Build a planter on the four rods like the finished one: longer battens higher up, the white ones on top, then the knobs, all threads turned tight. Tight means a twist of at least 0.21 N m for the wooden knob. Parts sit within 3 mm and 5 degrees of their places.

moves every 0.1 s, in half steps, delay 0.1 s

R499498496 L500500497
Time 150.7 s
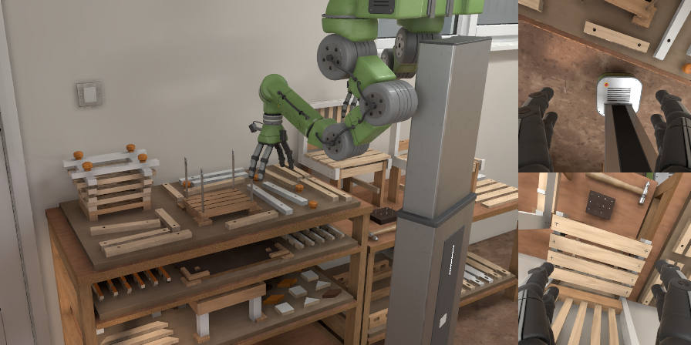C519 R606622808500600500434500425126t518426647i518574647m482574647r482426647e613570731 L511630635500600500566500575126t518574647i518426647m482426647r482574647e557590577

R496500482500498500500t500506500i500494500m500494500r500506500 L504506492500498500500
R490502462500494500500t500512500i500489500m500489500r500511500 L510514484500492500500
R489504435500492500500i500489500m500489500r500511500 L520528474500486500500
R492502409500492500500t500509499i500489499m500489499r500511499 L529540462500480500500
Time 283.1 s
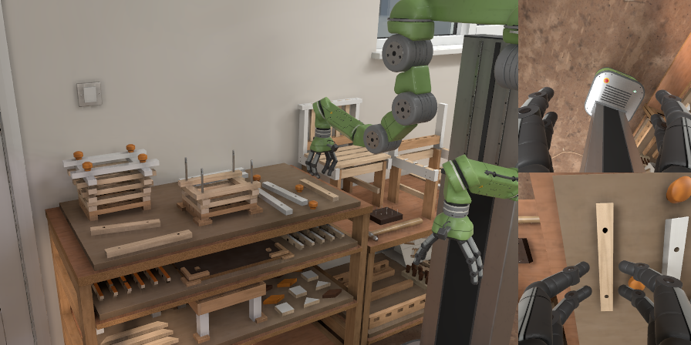C519 R561666732500600500414500450037t518473646i518526646m482526647r482474646e603612667 L621664545500600500423500564126t518574647i518426647m482426647r482574647e688616581

R498500500
hold
hold
hold
R502520498
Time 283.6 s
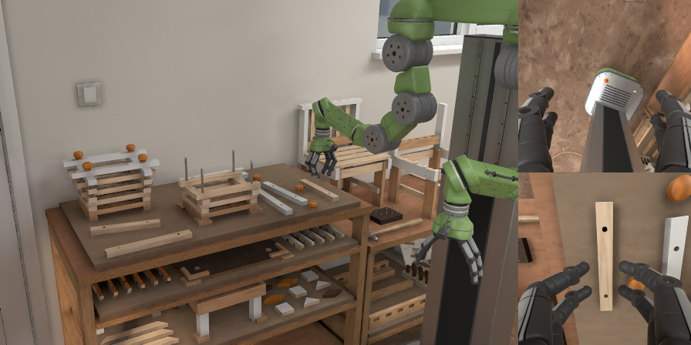C519 R561666732500600500414500450037t518473646i518526646m482526647r482474646e602612667 L621664545500600500423500564126t518574647i518426647m482426647r482574647e688616581

R500544498
R498560498
R498562500500500500500
R500550498
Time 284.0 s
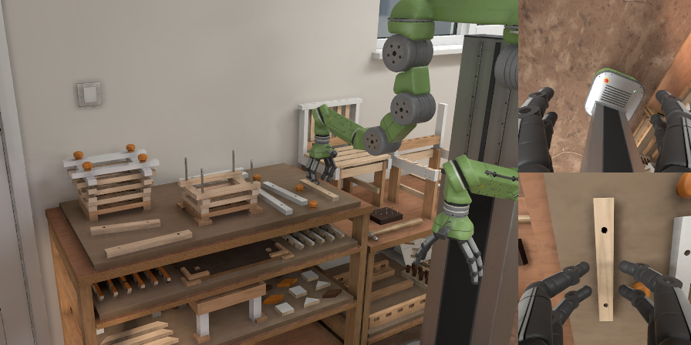C519 R561672732500600500414500449037t518473646i518526646m482526647r482474646e602615667 L621664545500600500423500564126t518574647i518426647m482426647r482574647e688616581

R500532498
R502516498
hold
hold
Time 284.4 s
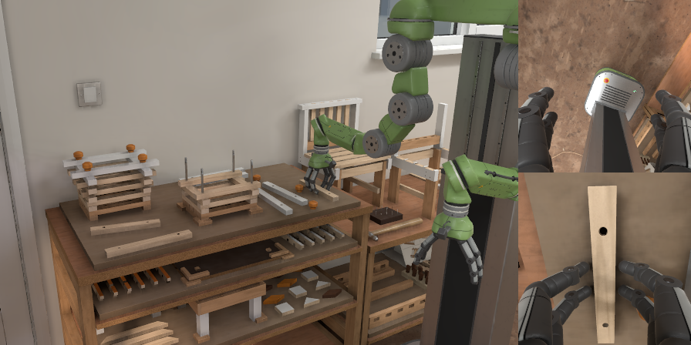C519 R560682732500600500414500449037t518473646i518526646m482526647r482474646e602616667 L621664545500600500423500564126t518574647i518426647m482426647r482574647e688616581

Rt500501500i500498500m500497500r500502500
Rt500504500i500496500m500495500r500504500
hold
Rt500504500i500496500m500495500r500504500
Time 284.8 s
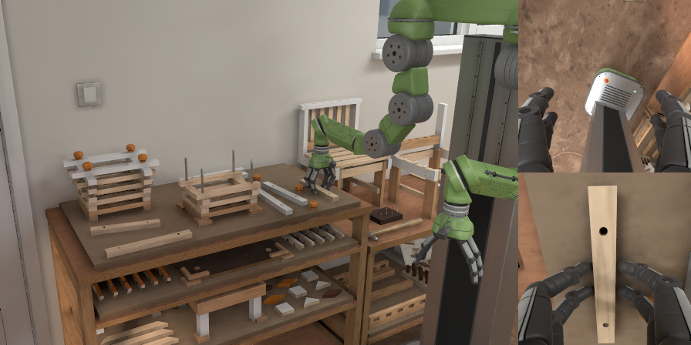C519 R560682732500600500414500449034t518475646i518525646m482524647r482475646e602616667 L621664545500600500423500564126t518574647i518426647m482426647r482574647e688616581

Rt500504500i500496500m500495500r500504500
Ri500496500m500495500r500504500
Rt500504500i500496500m500500499r500499500
Rt500503499i500495498m500494498r500506498
Rt500510496i500484494m500482493r500517494
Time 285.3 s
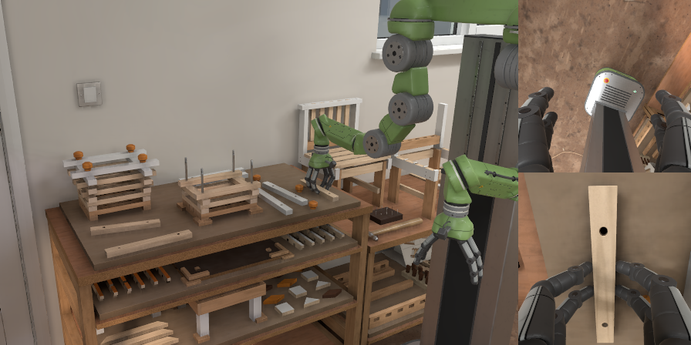C519 R560682732500600500414500449026t518479646i518521647m482520647r482479647e602616667 L621664545500600500423500564126t518574647i518426647m482426647r482574647e688616581

Rt500517493i500474488m500472488r500528488
R500494498t500519492i500472487m500471486r500529487
R498476498m500472487
R492454494
R474438487i500474488
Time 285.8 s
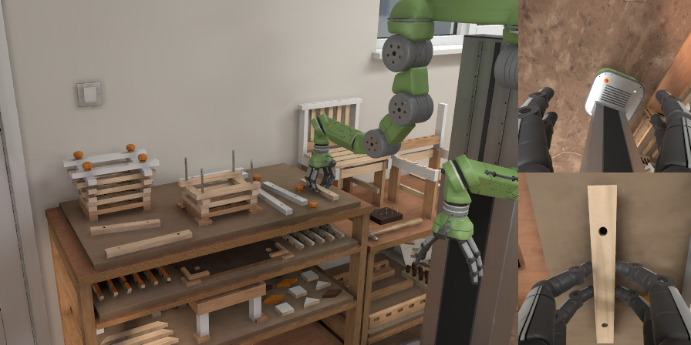C519 R560681732500600500414500449022t518480646i518519646m482518646r482480646e602616667 L621664545500600500423500564126t518574647i518426647m482426647r482574647e688616581

R455432476
R435434468
R421440463
R415444461
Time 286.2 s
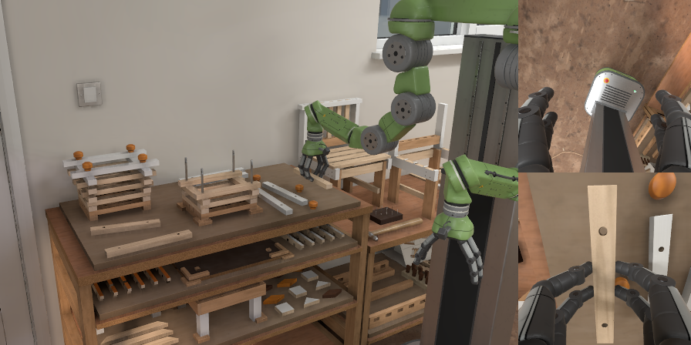C519 R551666727500600501414500449022t518481646i518519646m482518646r482480646e599613668 L621664545500600500423500564126t518574647i518426647m482426647r482574647e688616581

R414446459
R414444459
R416446459
R416446459
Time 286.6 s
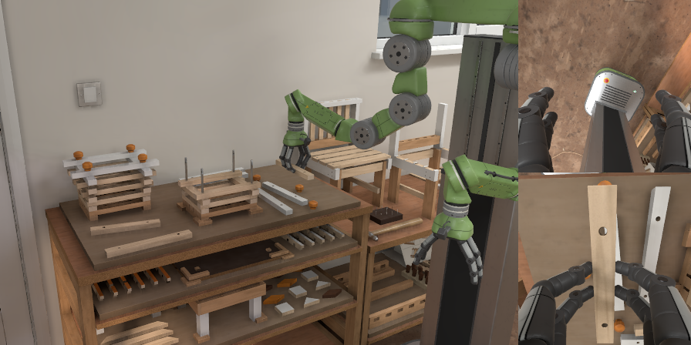C519 R534656720501600501414501449022t518481646i518519646m482518646r482480646e590608670 L621664545500600500423500564126t518574647i518426647m482426647r482574647e688616581

R416444459
R416444459
R416444459
R417444461
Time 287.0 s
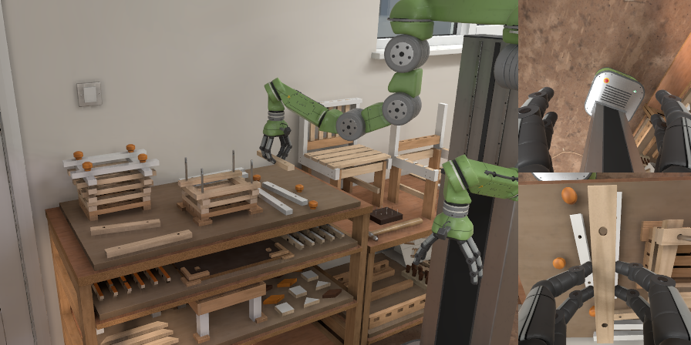C519 R513643710501600500414501449022t518481646i518519646m482518646r482480646e577601672 L621664545500600500423500564126t518574647i518426647m482426647r482574647e688616581

R421446461
R435456468
R455468478
R480480489
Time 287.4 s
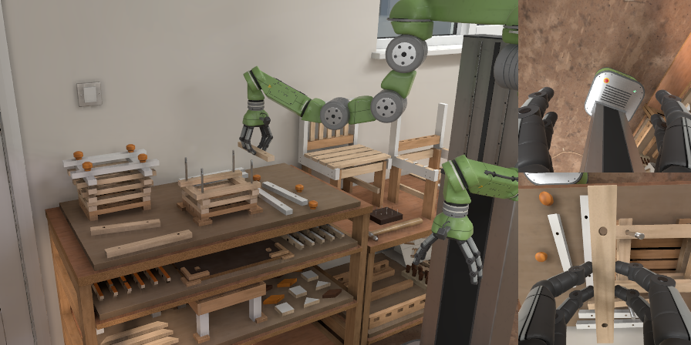C519 R496633702501600500414501449022t518481646i518519646m482518646r482480646e564592673 L621664545500600500423500564126t518574647i518426647m482426647r482574647e688616581

hold
R504496500
hold
hold
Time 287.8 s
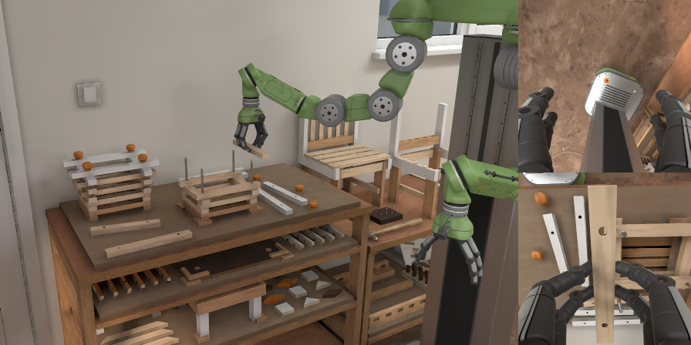C519 R493630700500600500414500449022t518481646i518519646m482518646r482480646e561591673 L621664545500600500423500564126t518574647i518426647m482426647r482574647e688616581

R502498498
R494500496
R484500493
R476500491
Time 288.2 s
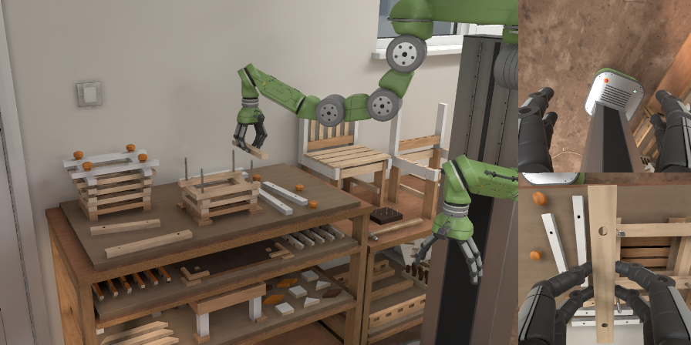C519 R492631700500600500414500450022t518481646i518519646m482518646r482480646e561591673 L621664545500600500423500564126t518574647i518426647m482426647r482574647e688616581

R474500489500500498500
R478500491502500498500
R486500495
R496502496
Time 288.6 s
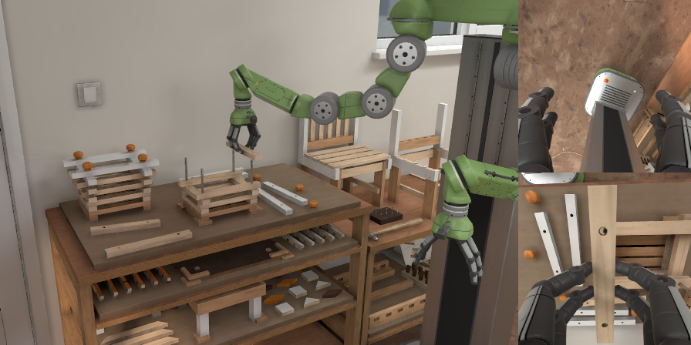C519 R487631698502600501414502450022t518481646i518519646m482518646r482480646e556589672 L621664545500600500423500564126t518574647i518426647m482426647r482574647e688616581

R502506498
R504510500
R504512500
R502512500
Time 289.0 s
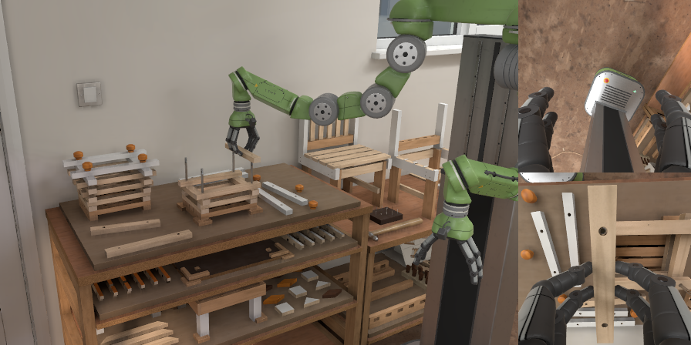C519 R486634698502600501414502449022t518481646i518519646m482518646r482480646e555590672 L621664545500600500423500564126t518574647i518426647m482426647r482574647e688616581

R502512500
R502506500
hold
R504498498
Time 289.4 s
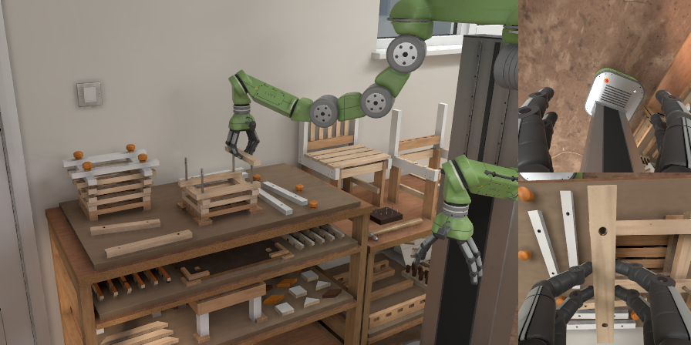C519 R486636698502600501414502449022t518481646i518518646m482518646r482480646e556591672 L621664545500600500423500564126t518574647i518426647m482426647r482574647e688616581

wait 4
R504496500
hold
hold
hold
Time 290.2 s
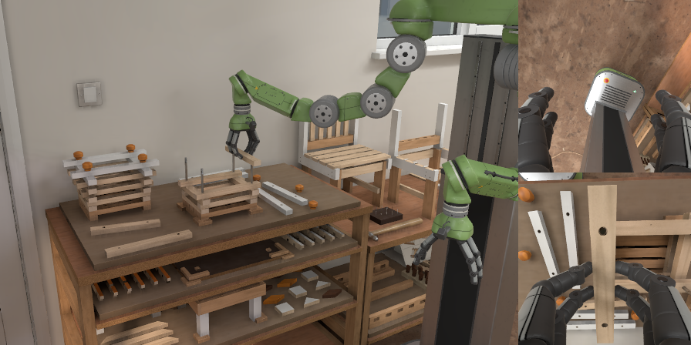C519 R486636698501600501414502450022t518481646i518518646m482518646r482480646e556591672 L621664545500600500423500564126t518574647i518426647m482426647r482574647e688616581

R504512500
R504528500
R502536498
R502538498
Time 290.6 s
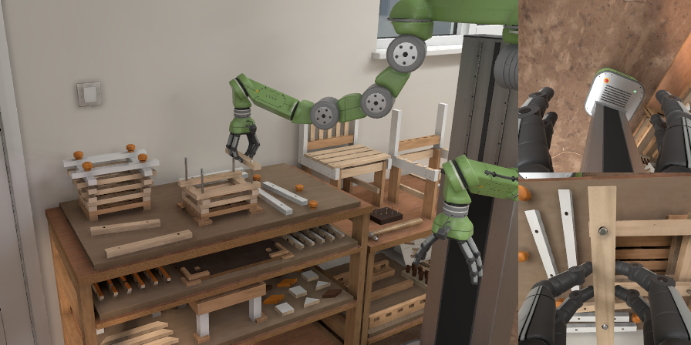C519 R486640698501600501414502449022t518480646i518519646m482518646r482480646e556593672 L621664545500600500423500564126t518574647i518426647m482426647r482574647e688616581

R504544500
R504540500
R504536498
R504532498
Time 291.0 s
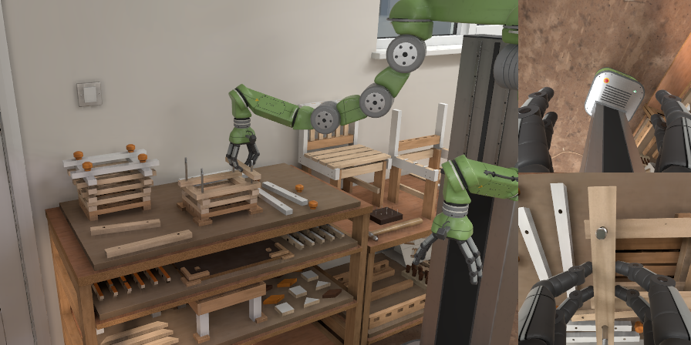C519 R486649698502600501414502449022t518481646i518518646m482518646r482480646e557596672 L621664545500600500423500564126t518574647i518426647m482426647r482574647e688616581

R504526498
R504520500t500519492m500473489
hold
hold
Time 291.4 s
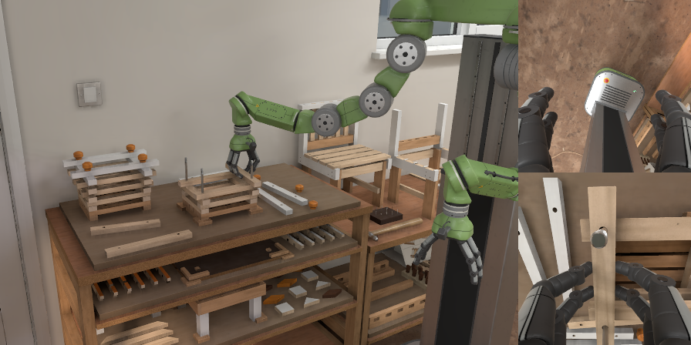C519 R486655698502600501414502449022t518481646i518519646m482518646r482480646e558598671 L621664545500600500423500564126t518574647i518426647m482426647r482574647e688616581

hold
R502498500498500498500
R502500500
R502500500496500498500
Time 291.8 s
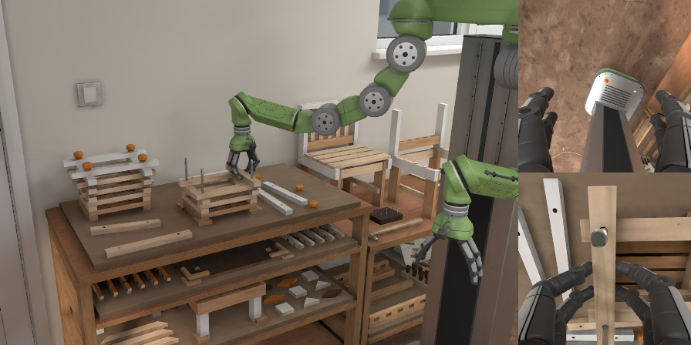C519 R486655698503600500414502449022t518481646i518519646m482518646r482480646e557598672 L621664545500600500423500564126t518574647i518426647m482426647r482574647e688616581

R504498500496500498500
hold
hold
R502498498t500515494i500480492m500479491r500522491
Rt500505498i500493498m500492498r500508498
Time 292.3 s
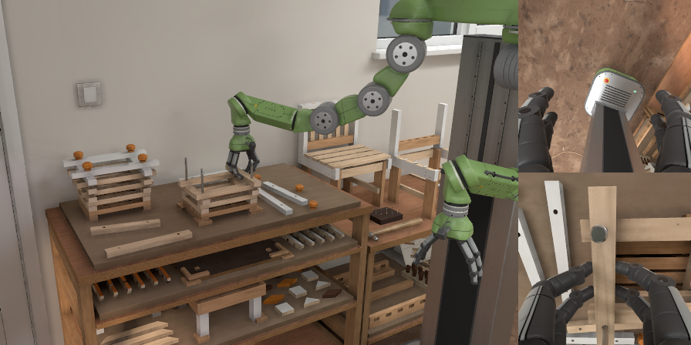C519 R486655698503600498414502449022t518481646i518519646m482518646r482480646e557597673 L621664545500600500423500564126t518574647i518426647m482426647r482574647e688616581

Rt500499500i500501500m500501500r500499500
Rt500499500i500501500m500501500r500499500
R504500500t500498500i500501500m500502500r500499500
Rt500498500i500502500m500502500r500498500
Rt500496500i500503500m500503500r500497500
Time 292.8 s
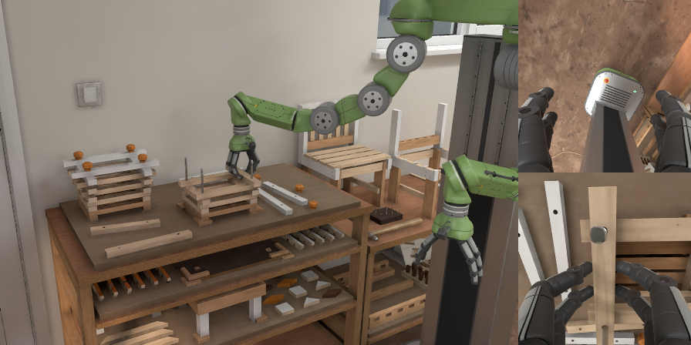C519 R486655698503600498414502449026t518479646i518521646m482520647r482478646e556597673 L621664545500600500423500564126t518574647i518426647m482426647r482574647e688616581

Rt500498500i500503500r500497500
Ri500503500m500504500
Rt500499500i500503500r500498500
R502494498m500503500
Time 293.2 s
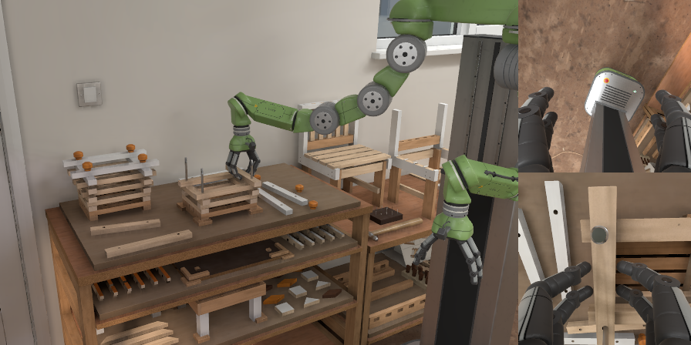C519 R486655698504600498414502449033t518475646i518524646m482524647r482475646e556597673 L621664545500600500423500564126t518574647i518426647m482426647r482574647e688616581

R502476498t500498501
R500456496500496500500r500499500
R500446492500488500500
R500446488500480500500
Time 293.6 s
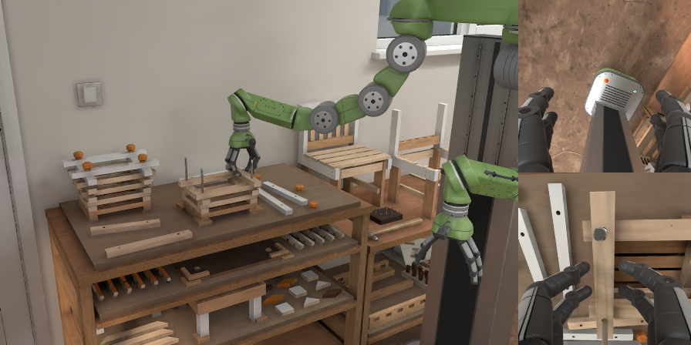C519 R486651698503600498414502448036t518474647i518526646m482526647r482474646e556596672 L621664545500600500423500564126t518574647i518426647m482426647r482574647e688616581

R497454482498474500500
R493464480498468502500
R493472478500466502500
R493478478500466500500
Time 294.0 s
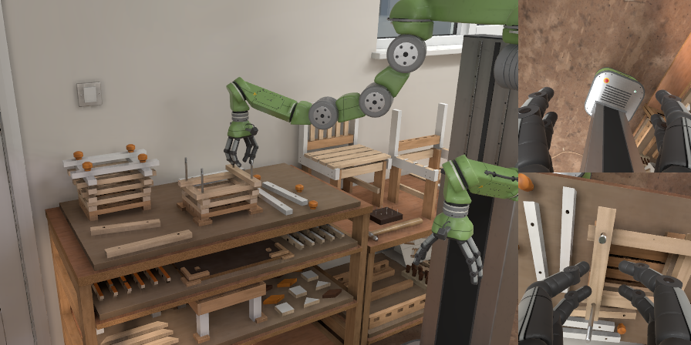C519 R485642695503600498423501436037t518473647i518526646m482526647r482474646e555592671 L621664545500600500423500564126t518574647i518426647m482426647r482574647e688616581

R493480478500464500500
R495482478500464502500
R495482478498466502500
R495484480498468502500
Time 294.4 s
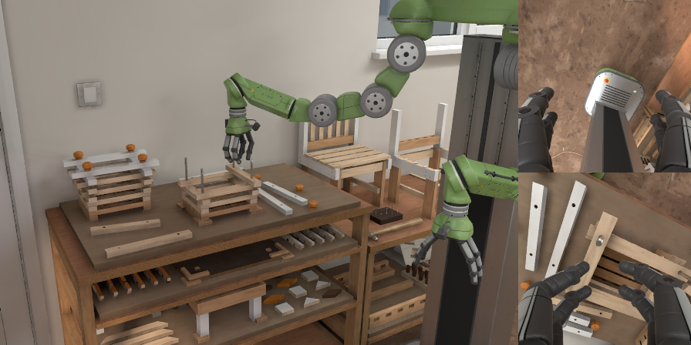C519 R483637690503600499446501416037t518473647i518526646m482527647r482474646e554590669 L621664545500600500423500564126t518574647i518426647m482426647r482574647e688616581

R495486484500474502500
R500492488500482500500
R500492492500490500500
hold
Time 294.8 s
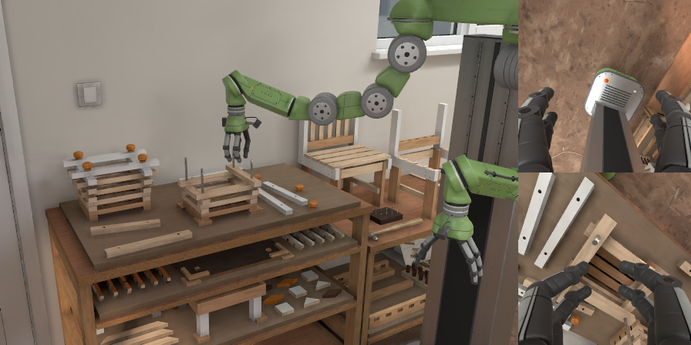C519 R481635686502600499464500407037t518473647i518526646m482527647r482474646e553588668 L621664545500600500423500564126t518574647i518426647m482426647r482574647e688616581

hold
hold
B502500500
B507499500
B515497500
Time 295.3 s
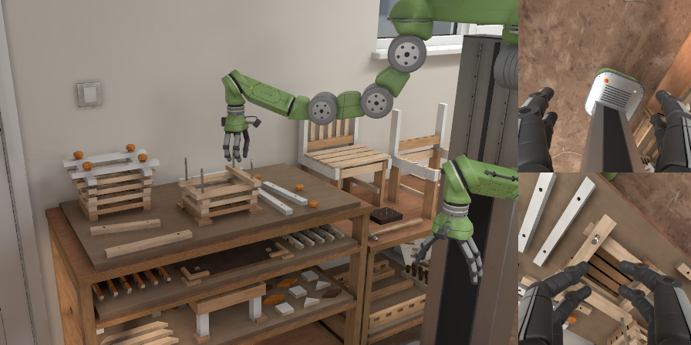C519 R481634686502600499465500406037t518473647i518526646m482527647r482474646e553588667 L621664545500600500423500564126t518574647i518426647m482426647r482574647e688616581

B524495501
B533494501
B540492501
B545491501
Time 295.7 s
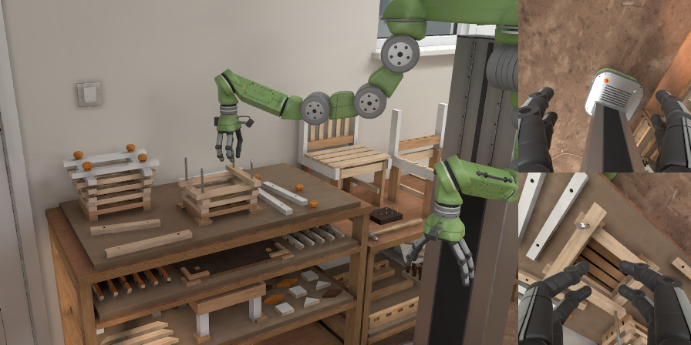C519 R475634683502600499465499406037t518473647i518526646m482527647r482474646e544588664 L615664543500600500423500564126t518574647i518426647m482426647r482574647e679616578

B549490501
B553490501
B557489501
B558488502
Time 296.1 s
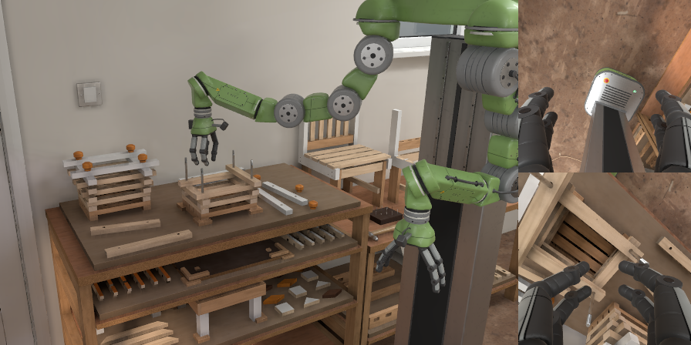C519 R451635675502600499465500406037t518473647i518526646m482527647r482474646e523588657 L592664535500600500423500563126t518574647i518426647m482426647r482574647e658616571

B558488502
B558489502
B556490501
B552490501
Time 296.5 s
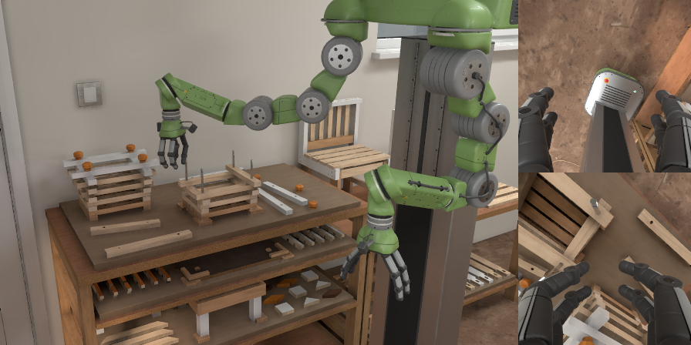C519 R426635665502600499466500406037t518473647i518526646m482527647r482474646e499588647 L567664526500600500422500563126t518574647i518426647m482426647r482574647e634616562

B547490501
B542491501
B536493501
B529495501
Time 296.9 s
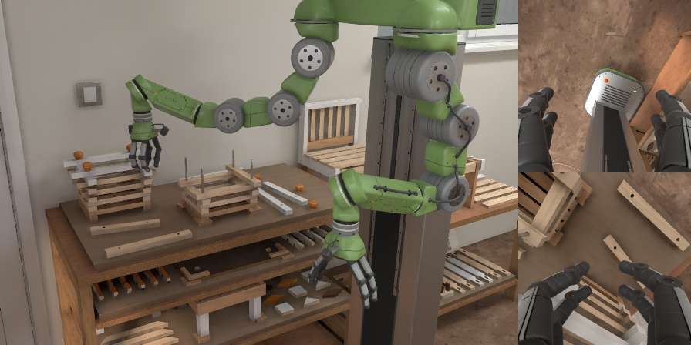C519 R408635658502600499466500406037t518473647i518526646m482527647r482474646e479588640 L549664519500600500422500563126t518574647i518426647m482426647r482574647e614615555

B521496500
B512497500
hold
hold
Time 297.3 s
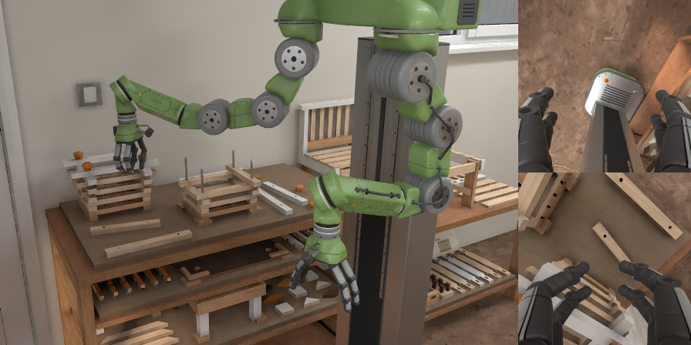C519 R396635653502600499466500406037t518473647i518526646m482527647r482474646e469588637 L538665515500600500422500563126t518574647i518426647m482426647r482574647e605615552

hold
hold
hold
hold
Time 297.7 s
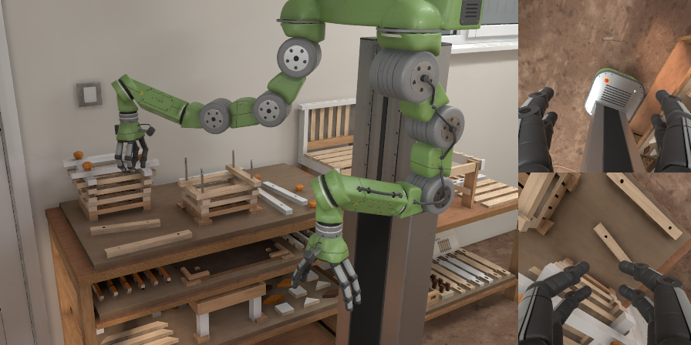C519 R398634654502600499466499406037t518473647i518526646m482527647r482474646e469588637 L539664516500600500422500563126t518574647i518426647m482426647r482574647e605615552

R498512494500492500500
R500524492500484502500 L504500500
R500536490500476502500
R500548486500468502500
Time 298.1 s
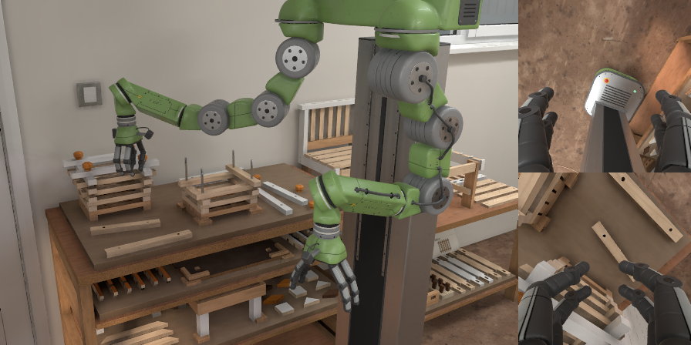C519 R396637653502600499470500405037t518473647i518526646m482527647r482474646e469589636 L538664515500600500422500563126t518574647i518426647m482426647r482574647e605616552

R496554482500464502500
R494556480500464502500
R494556480500466502500
R494554482500466502500
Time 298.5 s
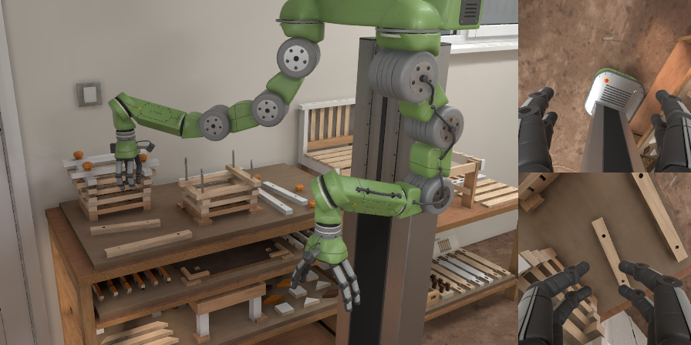C519 R395649650502600499497499400037t518473647i518526646m482527647r482474646e469593634 L539664515500600500422500563126t518574647i518426647m482426647r482574647e605616552

R496554484500464504500
R496552484500466504500
R498542486500472502500
R498528490500480502500
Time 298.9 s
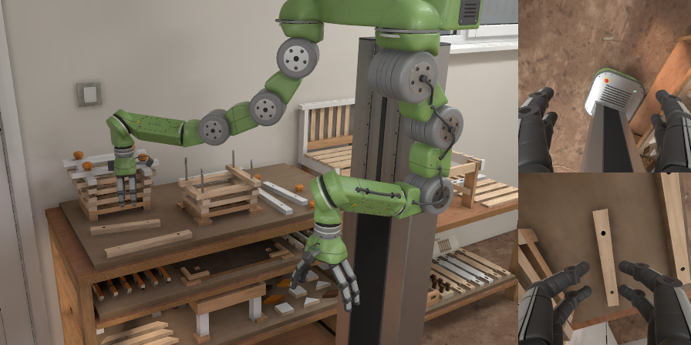C519 R393662646501600499523499403037t518473647i518526646m482527647r482474646e469596633 L539664515500600500422500563126t518574647i518426647m482426647r482574647e605616552

R500514494
hold
hold
hold
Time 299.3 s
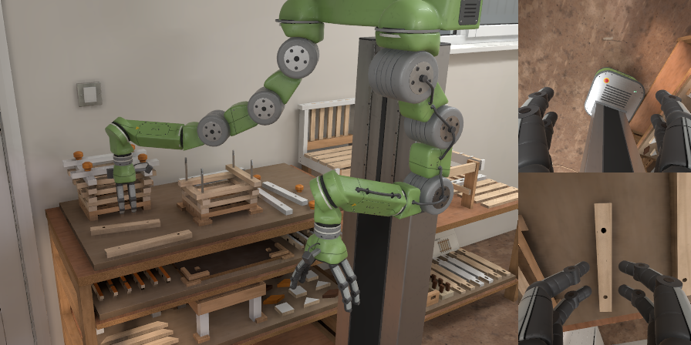C519 R392666645500600499531499405037t518473647i518526646m482527647r482474646e468596632 L539664515500600500422500563126t518574647i518426647m482426647r482574647e605616552

hold
hold
hold
R502496500
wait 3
R502520500502498500500
R502544498
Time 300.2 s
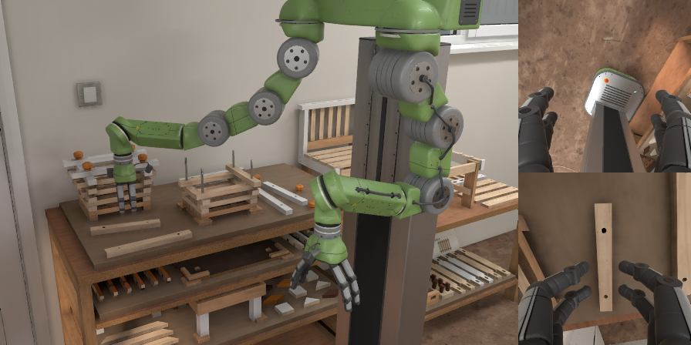C519 R392665645500600499531499405037t518473647i518526646m482527647r482474646e468596632 L539664515500600500422500563126t518574647i518426647m482426647r482574647e605616552

R502560498
R500560498
R502548498
R502532500
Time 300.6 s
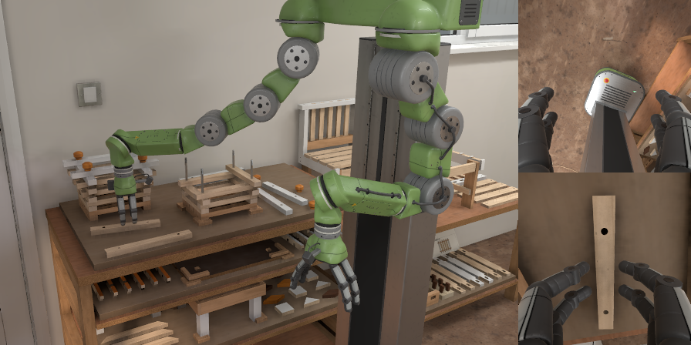C519 R392677645501600500532500405037t518473647i518526646m482527647r482474646e466596632 L539664515500600500422500563126t518574647i518426647m482426647r482574647e605616552

R504514500
hold
hold
hold
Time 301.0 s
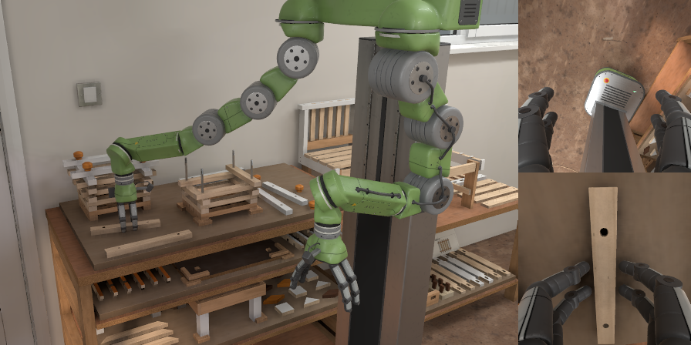C519 R392682645500600500532500405037t518473647i518526646m482527647r482474646e465595632 L539664515500600500422500563126t518574647i518426647m482426647r482574647e605616552

Rt500506500i500496500m500495500r500505500
hold
R502498500t500506500i500496500m500495500
Rt500506500i500496500m500494500r500505500
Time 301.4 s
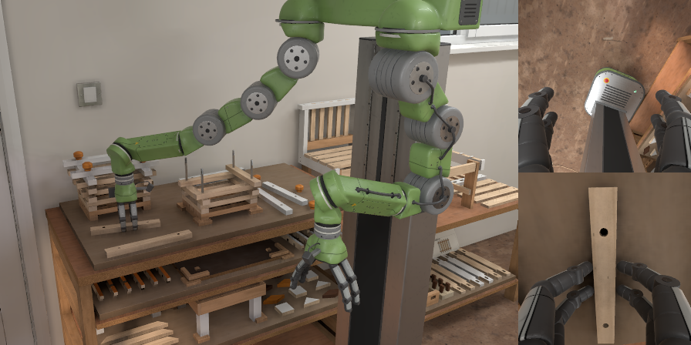C519 R392682645500600500532500405029t518478647i518523646m482523647r482477646e465595632 L539664515500600500422500563126t518574647i518426647m482426647r482574647e605616552

Rt500506500i500496500m500494500r500505500
Rt500501499i500499500m500499499
Rt500505498i500494498m500493497r500505498
Rt500513495i500483494m500482493r500516494
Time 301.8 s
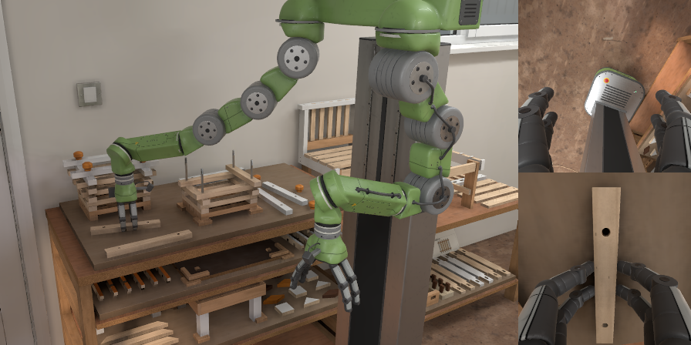C519 R392682645500600500532500405025t518481647i518522647m482521647r482480647e465595632 L539664515500600500422500563126t518574647i518426647m482426647r482574647e605616552

Rt500520491i500473488m500471487r500526488
Rt500522490i500471487m500469486r500528487
R502484500m500470486
R504460500500502500500t500520491
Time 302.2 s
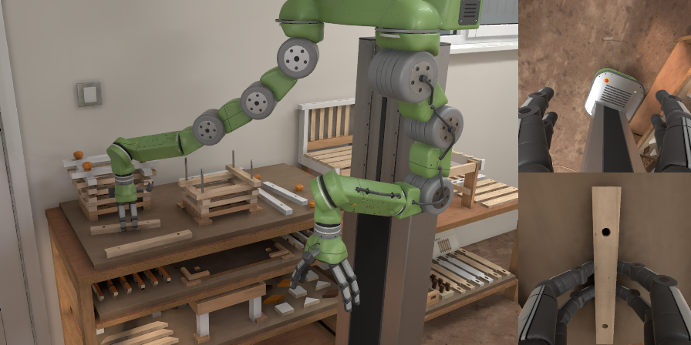C519 R392682645500600500532500405022t519483646i518521646m482519646r482481646e465595632 L539664515500600500422500563126t518574647i518426647m482426647r482574647e605616552

R510430502500506500500
R516404506500510500500
R522390510500516500500
R528388513500522500500
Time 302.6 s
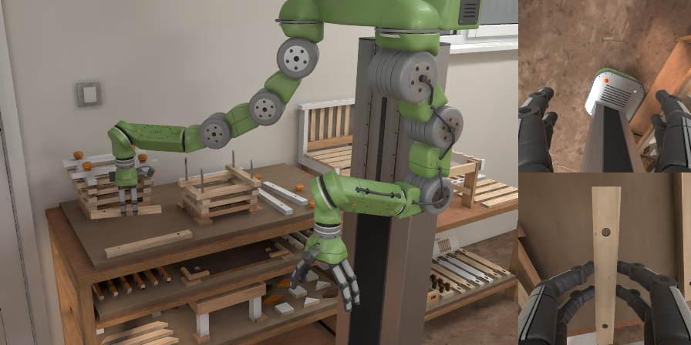C519 R393669645500600500528500404022t519483646i518521646m482519646r482481646e470598632 L539664515500600500422500563126t518574647i518426647m482426647r482574647e605616552

R534396515500526498500
R538406517500530498500
R542422521500534498500
R545440523498536498500
